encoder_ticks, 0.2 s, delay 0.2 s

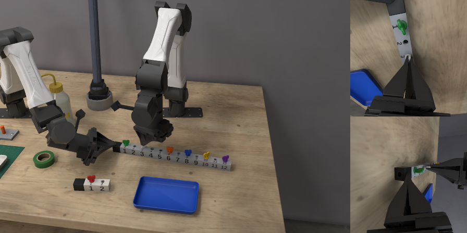R joints 40 29 118 -12 39 52, 282 88 32, -17 88 -45, -8 44 89, 0. L joints 17 3 119 58 90 71, 297 186 47, 1 0 -100, -81 59 -1, 2. Camera 1117 256 710, -82 3 -57, 3 100 1
2504,2381,3392,1917,2490,2636,0,2239,2078,3402,2706,3074,2854,2

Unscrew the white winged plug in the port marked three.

2504,2381,3392,1917,2490,2636,0,2234,2058,3424,2703,3074,2967,0
